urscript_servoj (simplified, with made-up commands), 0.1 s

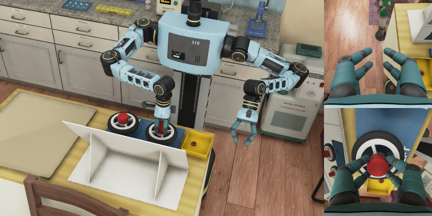R joints 80 16 -80 90 -100 97 63, 460 -4 99, 0 1 -100, -99 -16 0, 33, tips 20 -23 130, 19 25 131, -19 22 131, -19 -22 131. L joints -17 74 19 136 54 -70 131, 469 333 141, 65 -1 -76, -1 -100 0, 24, tips 19 20 130, 19 -21 131, -19 -20 131, -19 20 131. Torso joints 690. Base. Camera 1494 293 1112, -73 -21 -64, -31 95 4
right: servoj([1.3992, 0.2816, -1.3932, 1.5632, -1.7373, 1.6902, 1.0925])
right: rq_move(181)
right: set_thumb([0.020, -0.023, 0.130])
right: set_index([0.019, 0.025, 0.131])
right: set_middle([-0.019, 0.022, 0.131])
right: set_ring([-0.019, -0.022, 0.131])
left: servoj([-0.3041, 1.2843, 0.3270, 2.3687, 0.9362, -1.2222, 2.2907])
left: rq_move(200)
left: set_thumb([0.019, 0.020, 0.130])
left: set_index([0.019, -0.021, 0.131])
left: set_middle([-0.019, -0.020, 0.131])
left: set_ring([-0.019, 0.020, 0.131])
set_torso([0.690])
set_base([0.000, 0.000, 0.0000])

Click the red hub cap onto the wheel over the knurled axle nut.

right: servoj([1.3976, 0.2819, -1.3946, 1.5624, -1.7386, 1.6887, 1.0918])
right: rq_move(154)
right: set_thumb([0.019, -0.032, 0.130])
right: set_index([0.019, 0.032, 0.131])
right: set_middle([-0.019, 0.031, 0.131])
right: set_ring([-0.019, -0.031, 0.131])
left: servoj([-0.3032, 1.2857, 0.3248, 2.3680, 0.9357, -1.2209, 2.2917])
left: set_ring([-0.019, 0.021, 0.131])
